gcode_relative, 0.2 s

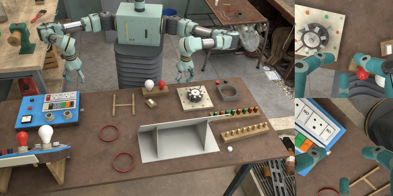R 425 -319 981, -1 -1 -100, -46 89 0, 66, tips 0 -41 147, 36 20 146, -35 21 147. L 388 292 1005, -3 0 -100, 83 -55 -2, 36, tips 0 26 147, 23 -13 147, -23 -13 147. Base. Camera 1386 199 1903, -68 -7 -73, -11 99 1

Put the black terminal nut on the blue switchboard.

T1 G91 G1 X-15.4 Y12.1 Z10.8 A0.2 B0.0 C9.1 S66.4
T2 G91 G1 X-0.3 Y0.2 Z0.1 A0.0 B0.0 C0.0 S36.0
